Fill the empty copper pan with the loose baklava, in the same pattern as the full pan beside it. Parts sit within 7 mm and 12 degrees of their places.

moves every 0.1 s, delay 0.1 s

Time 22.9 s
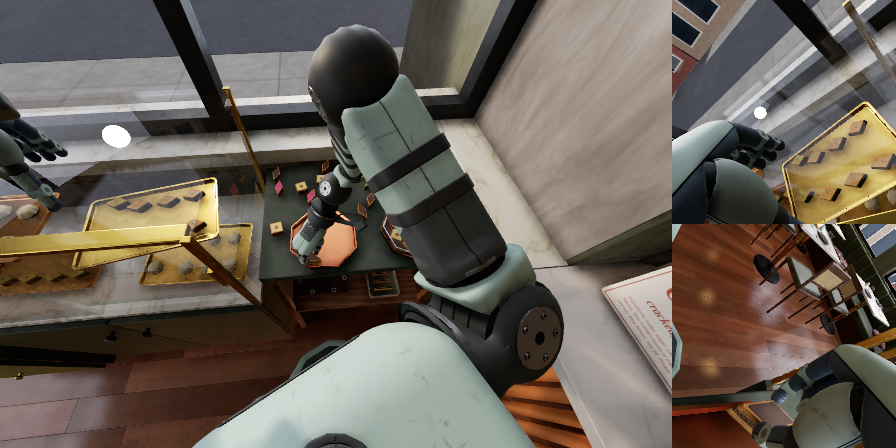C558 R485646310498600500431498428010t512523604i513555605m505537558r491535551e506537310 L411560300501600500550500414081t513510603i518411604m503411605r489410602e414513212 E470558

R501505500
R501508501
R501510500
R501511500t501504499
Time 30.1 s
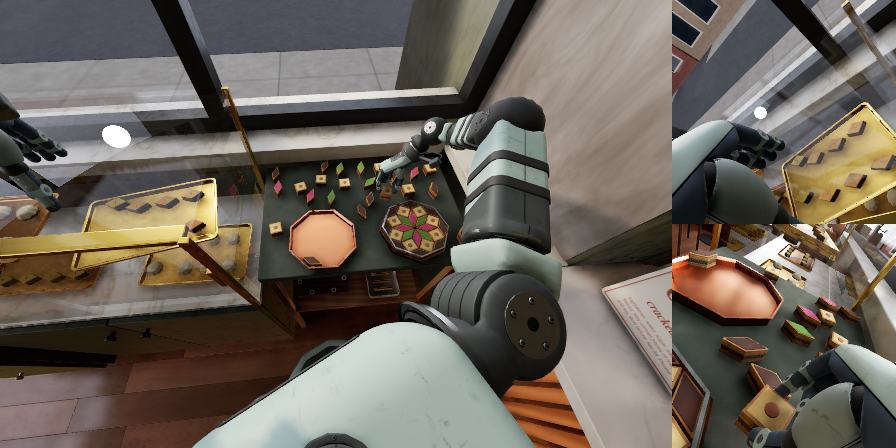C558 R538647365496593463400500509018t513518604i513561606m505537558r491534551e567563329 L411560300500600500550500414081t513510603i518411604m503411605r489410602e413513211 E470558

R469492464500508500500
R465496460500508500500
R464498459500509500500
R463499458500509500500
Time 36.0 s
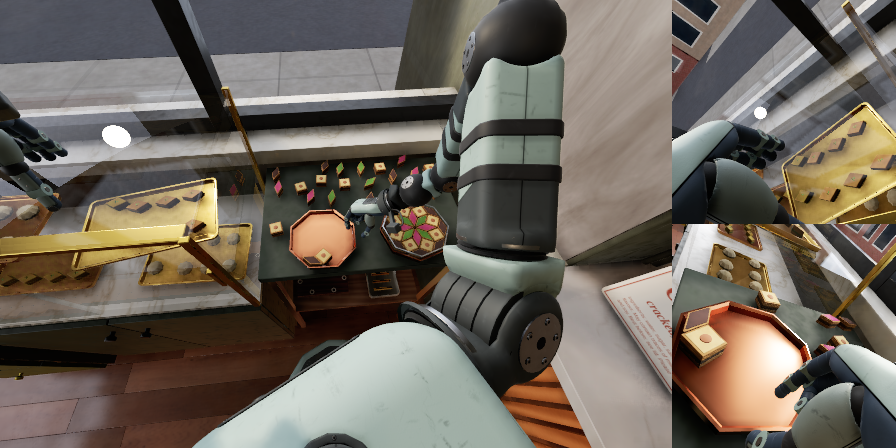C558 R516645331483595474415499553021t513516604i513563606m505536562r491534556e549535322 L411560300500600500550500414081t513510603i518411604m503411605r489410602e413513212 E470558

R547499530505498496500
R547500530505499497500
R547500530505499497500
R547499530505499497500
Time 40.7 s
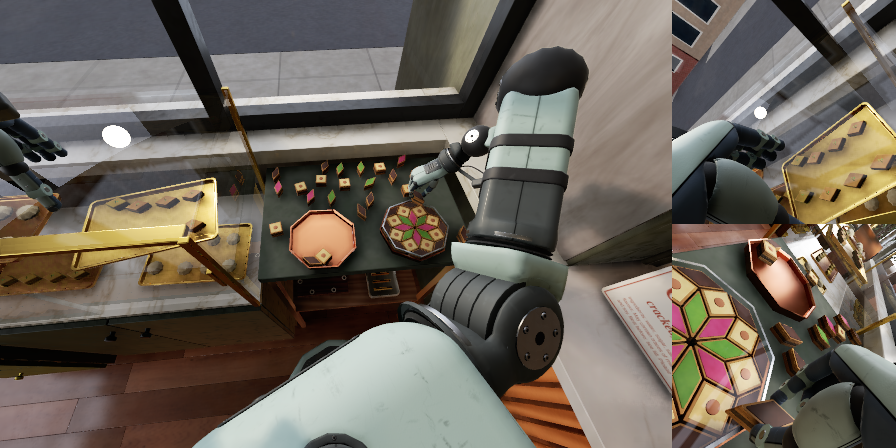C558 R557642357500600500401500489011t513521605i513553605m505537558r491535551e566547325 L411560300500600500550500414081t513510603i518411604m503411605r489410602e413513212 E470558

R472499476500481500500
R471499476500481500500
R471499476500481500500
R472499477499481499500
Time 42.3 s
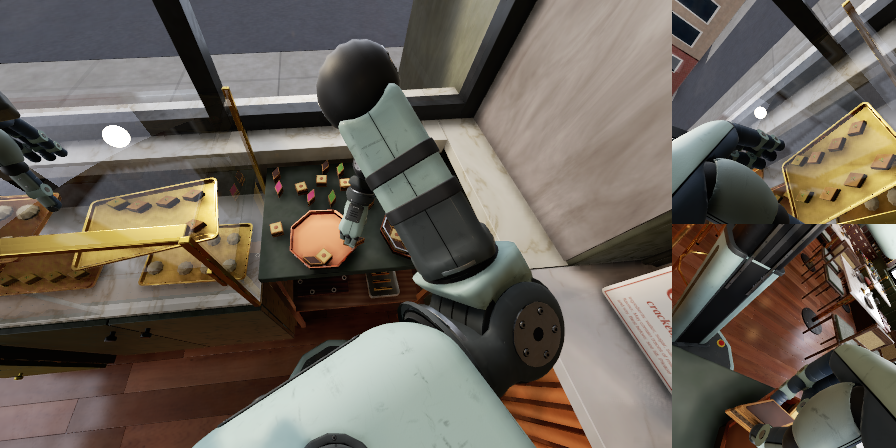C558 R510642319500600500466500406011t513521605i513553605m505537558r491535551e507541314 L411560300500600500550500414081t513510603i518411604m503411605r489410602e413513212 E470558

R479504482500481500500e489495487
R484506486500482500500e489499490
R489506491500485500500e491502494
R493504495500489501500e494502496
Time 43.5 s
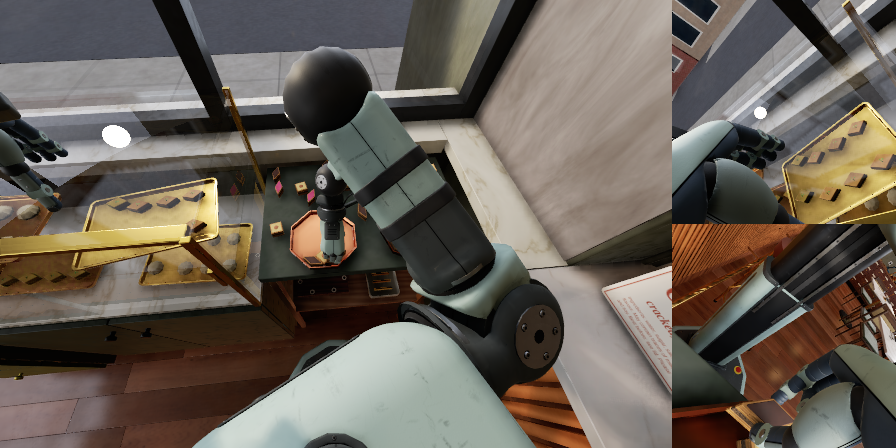C558 R501646311499600500501500400011t513521604i513554605m505537558r491535551e499540307 L411560300500600500550500414081t513510603i518411604m503411605r489410602e413513212 E470558

R501508501500497501500e505505508
R501510501
R501510500500500500500
R500508498500503500500
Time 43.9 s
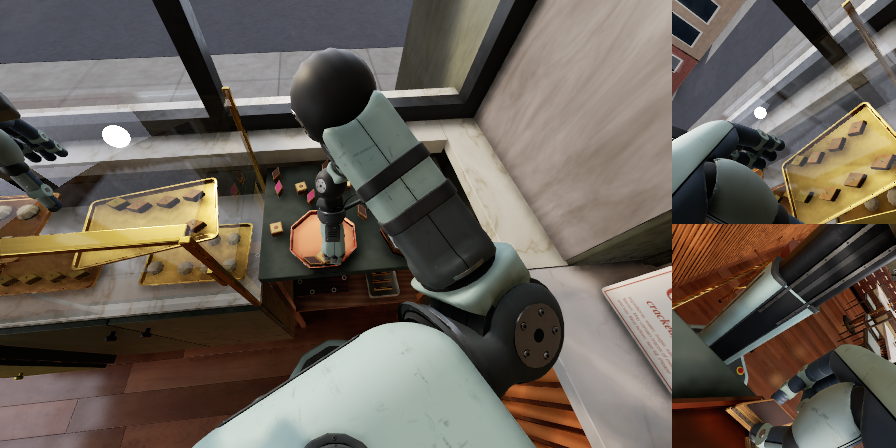C558 R501650312498600500504500400011t513521604i513554605m505537558r491535551e500541309 L411560300500600500550500414081t513510603i518411604m503411605r489410602e413513212 E470558

R498506497500505500500
R498503496500505500500
Rt500503499
R501500498500502500500t500501500i500499500
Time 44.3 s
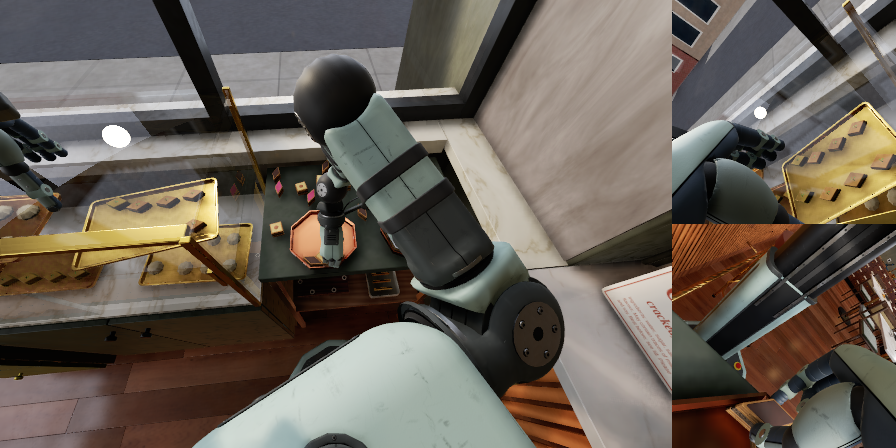C558 R500652311498600500499500400011t513521604i513554605m505537558r491535551e500543310 L411560300500600500550500414081t513510603i518411604m503411605r489410602e413513212 E470558

Rt500499500i500501500
hold
Rt500499500i500501500
Rt500499500i500501500
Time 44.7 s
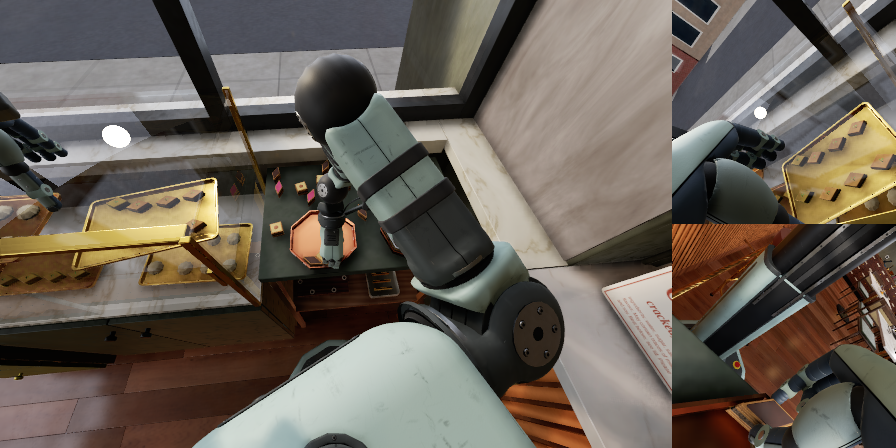C558 R500652310498600500497500400013t513520604i513555606m505537558r491535551e501543311 L411560300500600500550500414081t513510603i518411604m503411605r489410602e413513212 E470558

Rt500497500i500503500
Rt500497500i500504500
Ri500505500m500500501r500500501
Rt500499500i500503500m500500502r500499503
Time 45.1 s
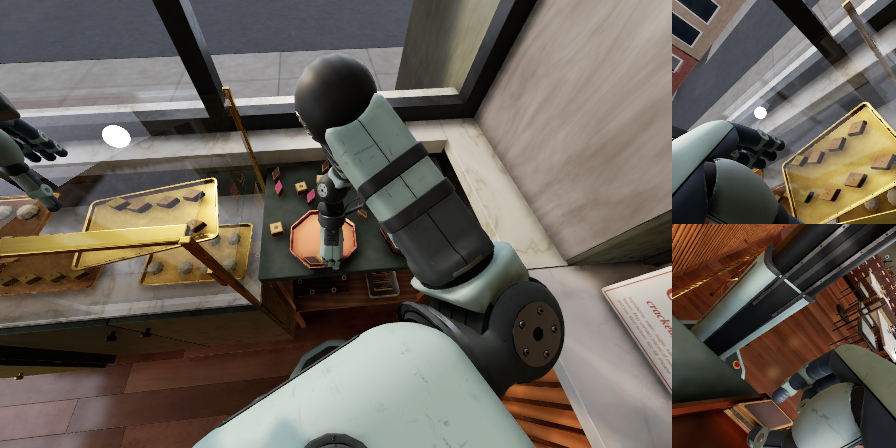C558 R500652310498600500497500400017t513518604i513558606m505537558r491535551e501543311 L411560300500600500550500414081t513510603i518411604m503411605r489410602e413513212 E470558

Rt500501500r500499504
Rm500500503
Rm500500503r500500502
Rm500500502
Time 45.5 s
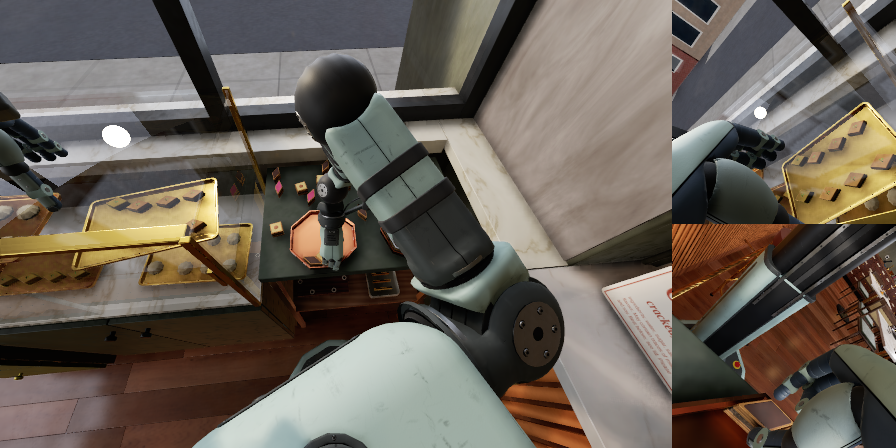C558 R500652311498600500497500400018t513518604i513560606m505536560r491534554e501543311 L411560300500600500550500414081t513510603i518411604m503411605r489410602e413513212 E470558

Rm500500501
Rm500500501
hold
R501500500
R502500500
R502500500
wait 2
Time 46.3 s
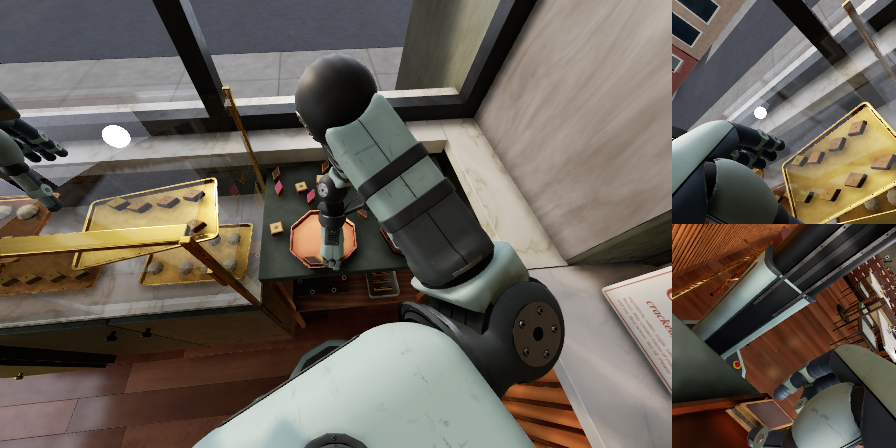C558 R500652311498600500497500400018t513518604i513560606m505536562r491534555e501543311 L411560300500600500550500414081t513510603i518411604m503411605r489410602e413513212 E470558

R501494499
R502488500t500499500i500501500
R506484504500502500500t500495500i500505500
R511483509500505500500t500493500i500507500
R518487517500511500500
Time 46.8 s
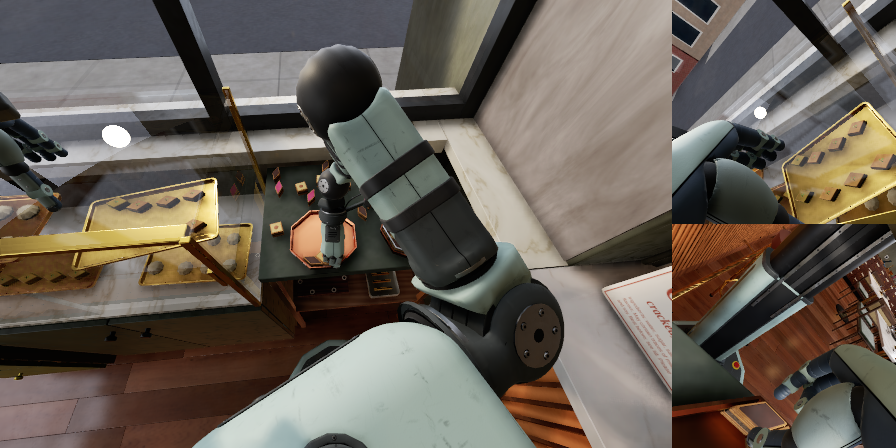C558 R501649312498600500496500400019t513517604i513562606m505536562r491534555e502540310 L411560300501600500550500414081t513510603i518411604m503411605r489410602e413513212 E470558

R524492524500515500500
R529496530500518500500
R532499533500519500500
R533500534500519500500
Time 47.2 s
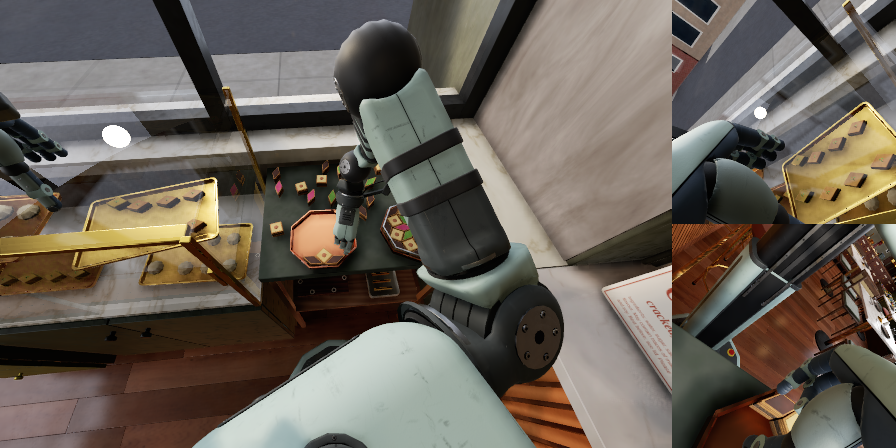C558 R510645321498600501477500403028t513512604i513567606m505536562r491534555e514538316 L411560300501600500550500414081t513510603i518411604m503411605r489410602e413513212 E470558

R532499533500519500500
R532499533500519500500
R532500533500519500500
R533500534500520499500
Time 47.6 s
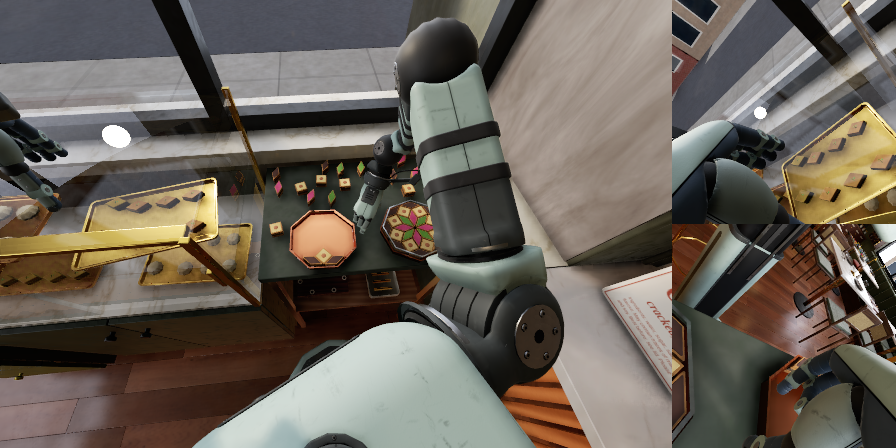C558 R522644336498600501451500413028t513511604i513567606m505536562r491534555e532541324 L411560300500600500550500414081t513510603i518411604m503411605r489410602e413513211 E470558

R532499533500519500500
R532499534500519500500
R531499534500519500500
R531500533500520500500
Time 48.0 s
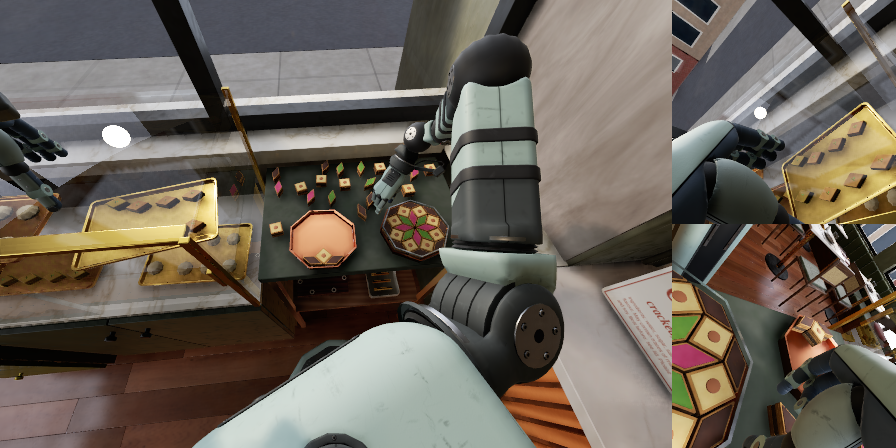C558 R536645351499600500429499430028t513511604i513567606m505536562r491534555e551546328 L411560300500600500550500414081t513510603i518411604m503411605r489410602e413513211 E470558

R531501532500520500500
R530504532500519500500
R528506530500519499500
R524506525501520499500
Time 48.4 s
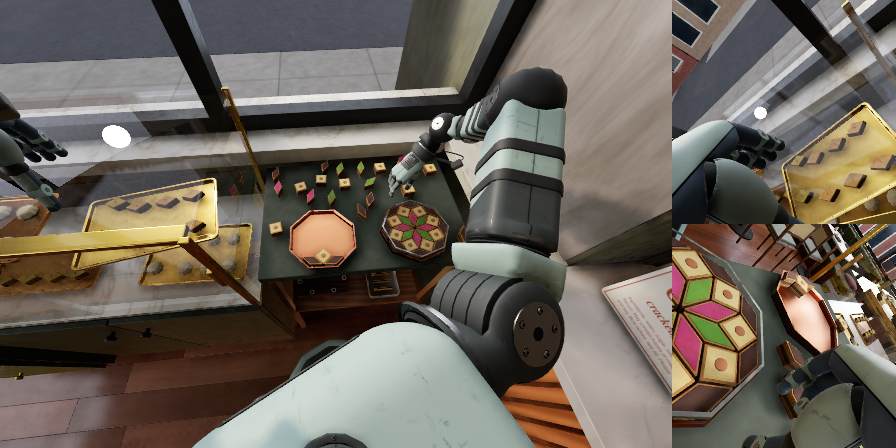C558 R549646365499600500412499453028t513511604i513567606m505536562r491534555e568556327 L411560300500600500550500414081t513510603i518411604m503411605r489410602e413513212 E470558

R519506519501519500500
R512505512500515500500
R507503507500511500500
R502501503
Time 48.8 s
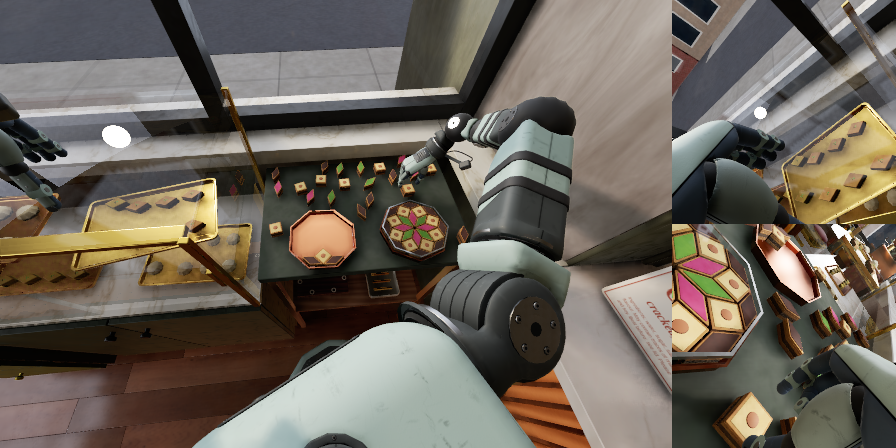C558 R557649375500600500403500477028t513511604i513567606m505536562r491534555e576564326 L411560300500600500550500414081t513510603i518411604m503411605r489410602e412513211 E470558

R501500499501502500500
R500499498
hold
hold
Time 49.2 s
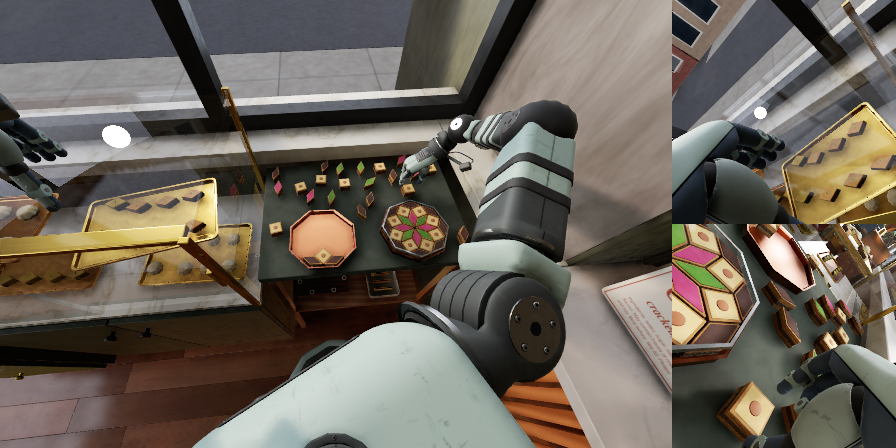C558 R558649376500600500402500483028t513511604i513567606m505536562r491534555e577564325 L411560300500600500550500414081t513510603i518411604m503411605r489410602e413513211 E470558

hold
R498498497
hold
hold
R499499498
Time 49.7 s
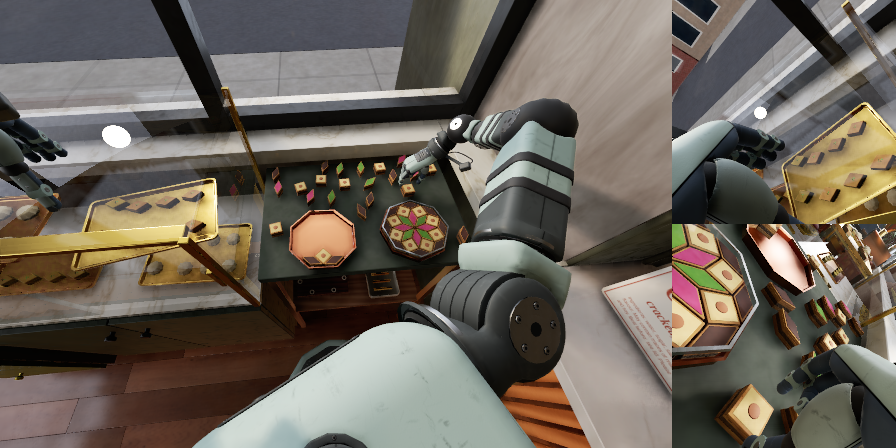C558 R558649375500600500402500482028t513511604i513567606m505536562r491534555e577564325 L411560300500600500550500414081t513510603i518411604m503411605r489410602e413513212 E470558

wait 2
R500508499
R500516499t500503500i500498500
R500515499t500506500i500495500
R499508499
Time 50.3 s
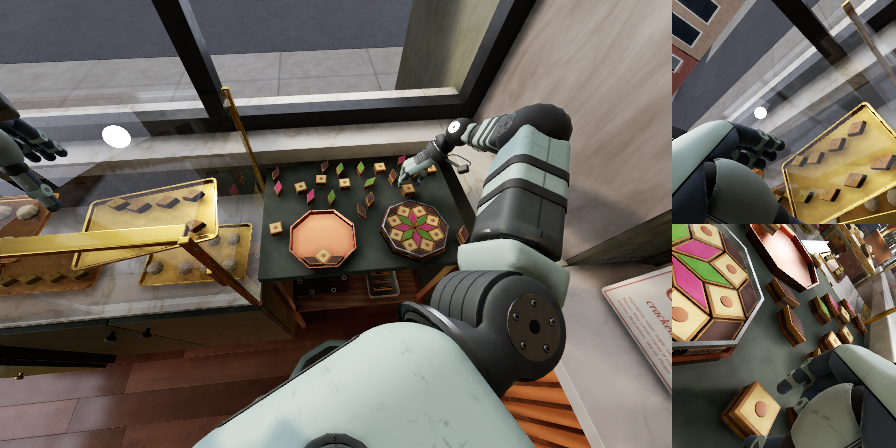C558 R558653376500600500402500482027t513512604i513567606m505536562r491534555e577567326 L411560300500600500550500414081t513510603i518411604m503411605r489410602e413513212 E470558

Rt500505500i500495500
Rt500504500i500494500
Rt500504500i500494500
Rt500502499i500497499
